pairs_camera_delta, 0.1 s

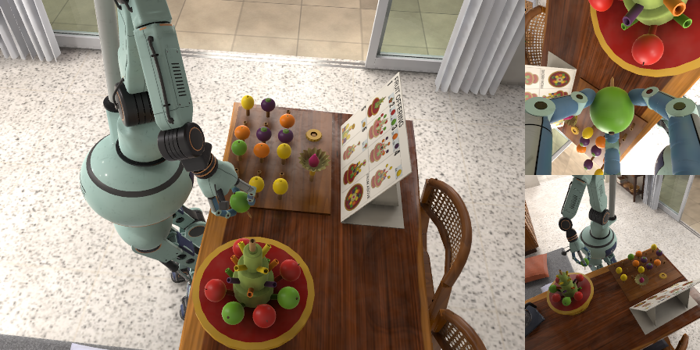R -56 65 1167, 44 53 72, -88 8 47, 43, tips 0 -30 146, 25 14 146, -26 14 145. Base. Camera 1997, 1 -64 -77

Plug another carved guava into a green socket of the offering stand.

position x=-31 y=+46 z=-16 rotation rx=+5.4 ry=+12.7 rz=+3.2 grip=-15 thumb thumb_x=+0 thumb_y=+16 thumb_z=-6 index index_x=-20 index_y=-11 index_z=-9 middle middle_x=+19 middle_y=-12 middle_z=-9 | base forward=+0 left=+0 turn_left=+0.0
